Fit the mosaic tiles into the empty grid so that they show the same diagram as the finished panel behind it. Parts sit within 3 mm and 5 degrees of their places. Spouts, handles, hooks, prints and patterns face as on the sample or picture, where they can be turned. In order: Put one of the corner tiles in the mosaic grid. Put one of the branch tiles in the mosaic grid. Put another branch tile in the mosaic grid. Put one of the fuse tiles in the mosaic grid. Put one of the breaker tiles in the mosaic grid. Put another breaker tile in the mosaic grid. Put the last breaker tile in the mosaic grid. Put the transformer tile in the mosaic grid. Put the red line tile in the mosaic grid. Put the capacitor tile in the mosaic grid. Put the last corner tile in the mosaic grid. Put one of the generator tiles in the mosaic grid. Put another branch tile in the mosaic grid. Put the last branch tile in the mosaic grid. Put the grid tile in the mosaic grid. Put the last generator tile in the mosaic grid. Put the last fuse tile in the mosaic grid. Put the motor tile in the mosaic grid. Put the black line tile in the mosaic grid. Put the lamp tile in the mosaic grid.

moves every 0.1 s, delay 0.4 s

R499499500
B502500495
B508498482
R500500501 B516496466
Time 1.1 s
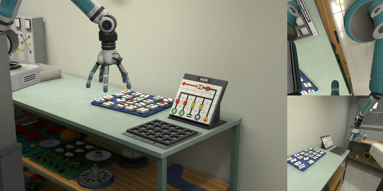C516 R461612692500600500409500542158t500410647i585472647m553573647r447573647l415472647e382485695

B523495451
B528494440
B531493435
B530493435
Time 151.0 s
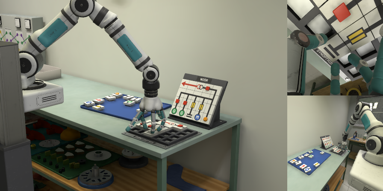C516 R504664706500600500571500430058t500461648i611464631m522530648r479530648l389464631e433528708

R480499551501502500500r501499500
R480499551501502500500r501499500
R480499551501503500500
R481499552500503500500
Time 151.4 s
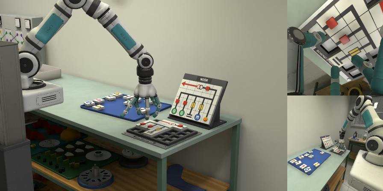C516 R498655724500600500569500428063t500461647i611464631m523532647r476532647l389464631e425521716

R481500552500502500500
R481500551501502500500
R481499551501502500500
R481499551501503500500
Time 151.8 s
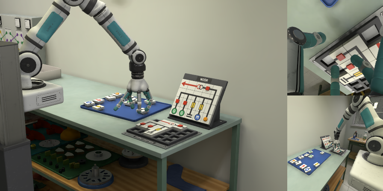C516 R489655746500600500567500425061t500461646i611464631m523531647r477531647l389464631e421520725

R480499551
R480499551501502501500
R481499551501503501500
R481499551501503500500
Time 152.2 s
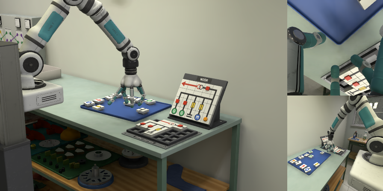C516 R481655769501600499564499423061t500461646i611464631m523531647r477531647l389464631e417520735

R481499550501502500500
R481499550501502500500
R481499551500502500500
R481499551500503500500
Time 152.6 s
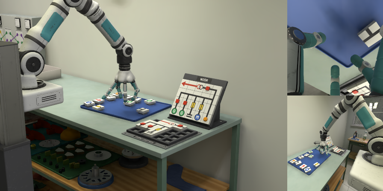C516 R472655792500600500561500421061t500461646i611464631m523531647r477531647l389464631e415523745

R481500550501503500500
R481500550501502500500
R482500550501502500500
R482503550501502500500
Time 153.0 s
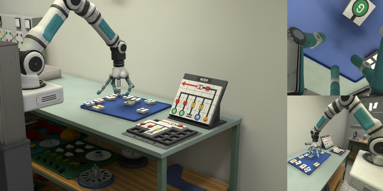C516 R464655815500600499558499418061t500461646i611464631m523531647r477531647l389464631e412527756

R483512546
R485519539501501500500
R492521522
R497518506
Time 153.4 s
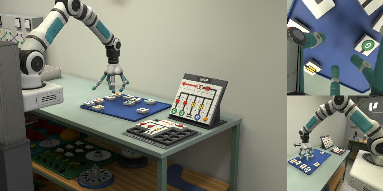C516 R455655838500600499555499416061t500461646i611464631m523531647r477531647l389464631e409535767

R500510498
hold
hold
hold
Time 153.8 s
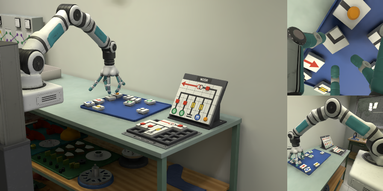C516 R449663855500600499553499415061t500461646i611464631m523531647r477531647l389464631e408547777

hold
hold
R501499498
R502499498
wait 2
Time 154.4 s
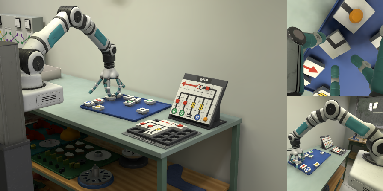C516 R449666854500600500553500415061t500461646i611464631m523531647r477531647l389464631e408548778

hold
R499504498
R499510497
R499512498500500501500
R500510499
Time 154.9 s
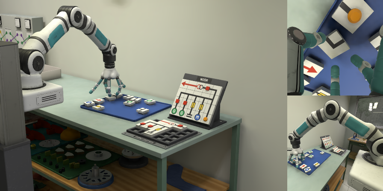C516 R450666854500600500553500415061t500461646i611464631m523531647r477531647l389464631e408548778

R500507499
R500504498
hold
hold
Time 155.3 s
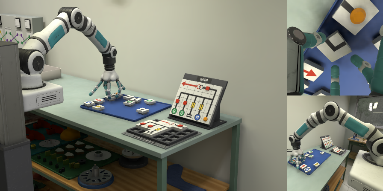C516 R449670854500600500553500415061t500461646i611464631m523531647r477531647l389464631e409550779

hold
Rt500506500i505498494m496495500r503495500l494498494
hold
Ri506498494m497496500
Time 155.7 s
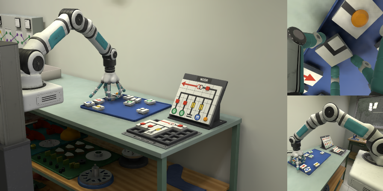C516 R449672854500600500553500415061t500461646i611464631m523531647r477531647l389464631e409552779

Rr502498500l497499496
Rt500504500i505499494m498497499r503497499
Rt500505500i502500498m498496499r504496499
Rt500506499i501500498m497495498r504495498l496498495
Rt500507498i502499497m497494498r503494498
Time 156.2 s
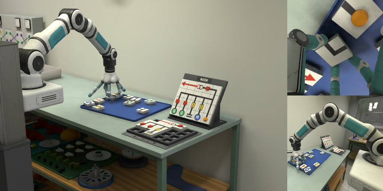C516 R449672854500600500553500415052t500466647i614463628m520528647r480528647l384463626e409552779

Rt500507497
Rt500508496i504499496m497494498r501494498
hold
hold
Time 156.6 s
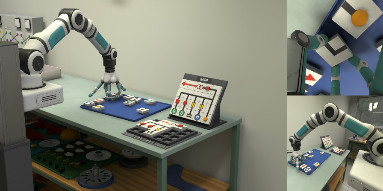C516 R449672854500600500553500415050t500467648i615463627m519527647r482527647l386463628e409552779

R500491499
R501481498
R504468493500499500500
R508460486500498500500
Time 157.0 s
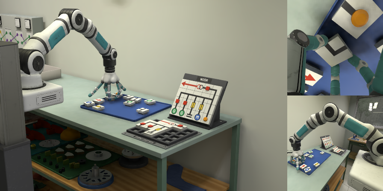C516 R449672854500600500553500415050t500467647i617462624m519527647r481526647l385462627e409552779

R516463475500495500500
R524474464500491500500
R529485458500487500500
R530493456500485500500
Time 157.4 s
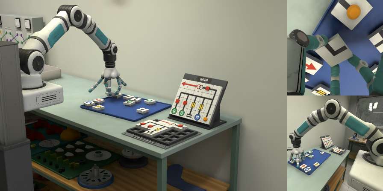C516 R451662852500600500554500416050t500467647i619462623m519527647r481526647l385462627e408547777

R530497455500484500500
R531499455500483500500
R531499455500483500500
R530499455500483500500
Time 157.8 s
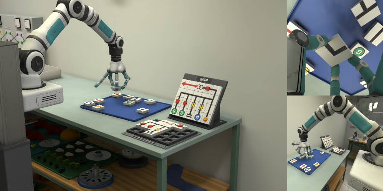C516 R461653837500600501566501425050t500467647i619462623m519527647r481526647l385462627e411537767

R530499455500482500500
R530499455500482500500
R530499455500483500500
R530500455500483500500
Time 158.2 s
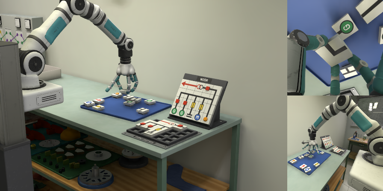C516 R475653818499600501583501444050t500467647i619462623m519527647r481526647l385462627e416532758

R530499456500483500500
R530499456500483500500
R530499456500483499500
R530500455500482499500
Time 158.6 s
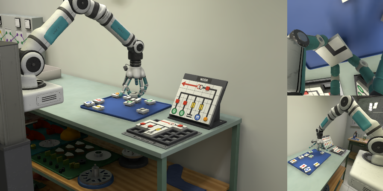C516 R488653799499600501595502468050t500467647i619462623m519527647r481526647l385462627e422530749

R530499455500482500500
R530499456500483500500
R530499456500483500500
R530499456500483499500
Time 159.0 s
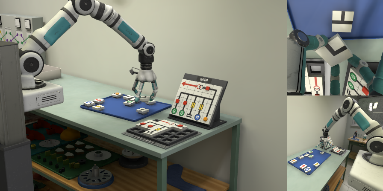C516 R502653780499600502600502494050t500467647i619462623m519527647r481526647l385462627e428531741

R530499456501483499500
R529499456501483500500
R529499456500482500500
R529499456500482499500
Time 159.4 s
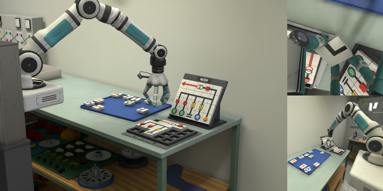C516 R515653761498600502598502521050t500467647i619462623m519527647r481526647l385462627e435534733

R529500456500483499500
R529500456500484499500
R529504457500485499500
R528509458500487499500
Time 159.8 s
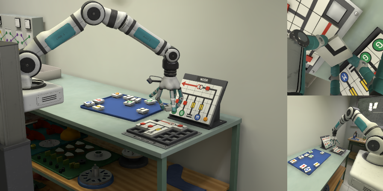C516 R529653742497600502589502546050t500467647i619462623m519527647r481526647l385462627e442540724

R524520465500491500500
R517528474500494500500
R508527486
R502519496
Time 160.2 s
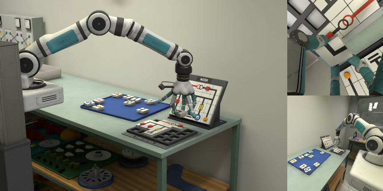C516 R542654723497600503576500565049t500467647i619462623m519527647r481526647l385462627e449550716

R499509500
hold
R498499500500500499500
hold
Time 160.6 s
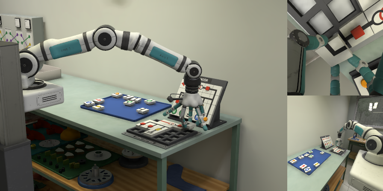C516 R549665713496600503570501571049t500467647i619462623m519527647r481526647l385462627e456565710

hold
hold
hold
R498498501
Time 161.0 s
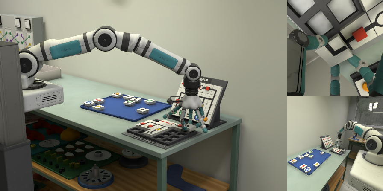C516 R549667713497600502570500571049t500467647i619462623m519527647r481526647l385462627e456566710

R497498502
hold
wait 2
R499499500500499500500
R500501501
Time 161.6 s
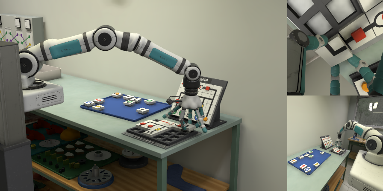C516 R548667714497600502570500571049t500467647i619462623m519527647r481526647l385462627e456565711

R500504501500499499500
R499505500
R498503500
hold
hold
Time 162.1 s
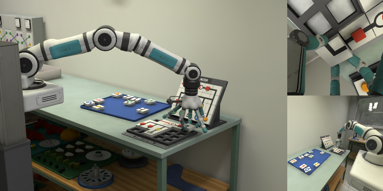C516 R549667714497600502570500572049t500467647i619462623m519527647r481526647l385462627e456566711

hold
Rt500501500i499500501m500499500r499500500l498500498
Rt500499500i500500499m500499500r500500501l499500500
Ri500500499m501500500r500501500
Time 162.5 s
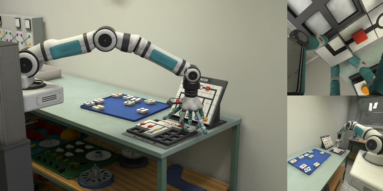C516 R549669714498600502569500572049t500467647i619462623m519527647r481526647l385462627e456566711

Ri501500499m501501500
Rt500499500r499501500
Rm501501500
Rt500495500m503504500r496504500
Rt500495500i497501503m504505500r496505500l502501502
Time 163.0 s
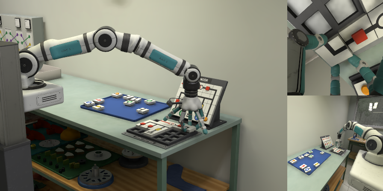C516 R549669714498600502569500572052t500465647i614463627m520528647r481528647l385463627e456566711

Ri496501505
Ri496501505
Rl501500502
Ri498500502m500500499
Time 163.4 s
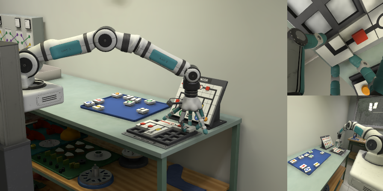C516 R549669714498600502569500572058t500462647i619462623m521530647r479530647l385462626e456566711

Ri499500501
hold
hold
R499487499t500504499m498497500r503496499
R499477499t500508499m496494500r505493499
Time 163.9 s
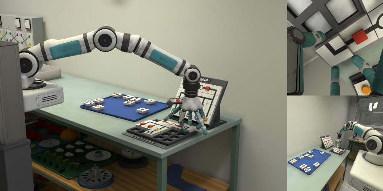C516 R549669714498600502569500572065t500460647i614463628m524533647r476533647l387463628e456566711

R497482500499501499500t500511500m495492501r506491500
R496494501498501498500t500511500m494491500r507491500
R497499502498501498500t500511500m493491500r507491500
R498500501t500505500m496495500r503495500
Rt500504500m497496500r503496500
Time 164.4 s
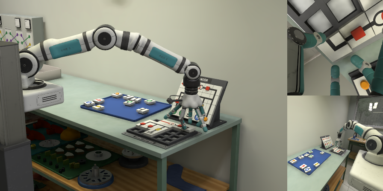C516 R549665714498600502569500572058t500463646i613463629m522531646r479530647l387463629e455564711

R499501500t500503499m498497499r502497499l501500501
R499501500t500511495i497501503m494491495r506491495l504502504
R499501500t500501499i499500500m499498499r501498499l500501500
R498501500t500505498i498501501m497495498r503495498l502501502
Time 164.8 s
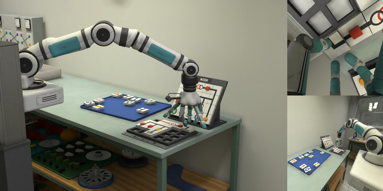C516 R548664714500600500570500571034t500476646i613463629m515521647r486520647l387463629e454561712

R498503500t500495503i501500498m502503502r498504502l498499498
R499505500t500500501i503499497m499500500r501500500l500499500
R499508500t500496502i506498494m502503502r497504502l499499498
R499512500
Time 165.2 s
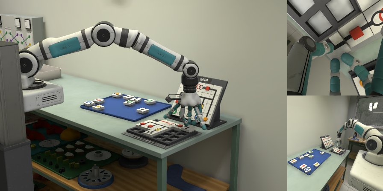C516 R548664714500600500570500571019t500483644i611464631m511515644r490514644l389464631e454561712

R498517500t500497502i504499496l499500499
R498515500t500496502i504499496m502503502r497503502
Rr497503502l498499498
R498512500500500501500t500495503m502504503r497504503l497499497
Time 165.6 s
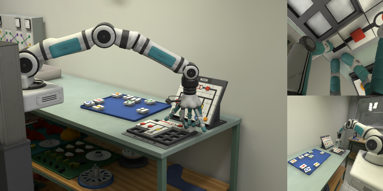C516 R548667714500600500570500571022t500481645i609465633m511516645r489515645l388463630e455563712

Rt500494503l497499497
Rt500493503m503505503
R498511500t500491503m504507503r495507503
R498504500t500486503m507511503r492511503
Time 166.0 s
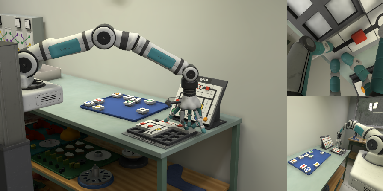C516 R548668714501600500570499571023t500481645i610465632m512516645r489516645l389464631e455564712

R497494501t500481503m510516503r489516503
R493479506t500478502m513519502r487519502
R488465513t500488500r490514500
R479467526500501499500t500498499m503504499r497504499
R471480537500502500500t500503499m499498499r501498499
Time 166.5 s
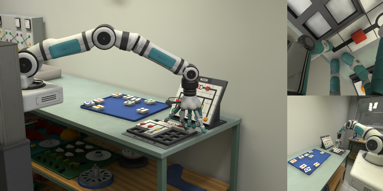C516 R548668714500600500570500571028t500477646i610465632m513517646r487517646l389464631e455564712

R469491543500503500500t500504499
R470496544500503500500
R471498545500503501500t500501500
R473498546500503501500r501499500
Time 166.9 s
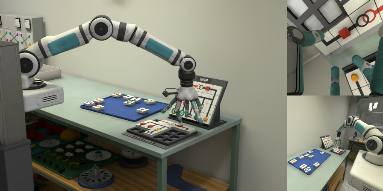C516 R544658720500600500571500571069t500458647i610465632m524534648r475535647l389464630e451552714

R475499547501503500500
R475499548501503500500
R477499548500503500500
R479499548500504500500
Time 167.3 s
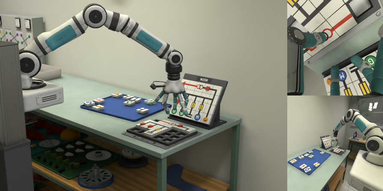C516 R531655739500600500574500567062t500462646i610465632m523532647r477532647l388464630e443542723

R481499549501504500500
R483499550501503501500
R484499551500503501500
R486499551500503500500
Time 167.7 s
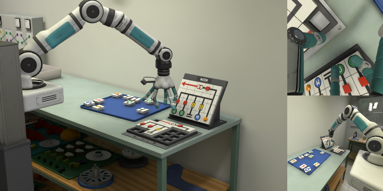C516 R520655760500600500577500564061t500462647i610465632m523532647r477531647l388464630e438538733

R488499551501503500500
R490499551501503500500
R491500551500503500500
R493500552500503500500
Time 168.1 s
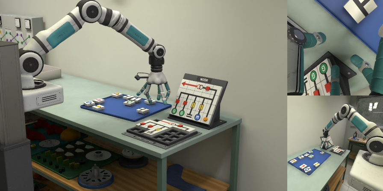C516 R513655782500600499581501559061t500462647i610465632m523532647r477531647l388464630e435540743

R495501552501503500500
R497504551501503500500
R499512546
R499520538501501499500
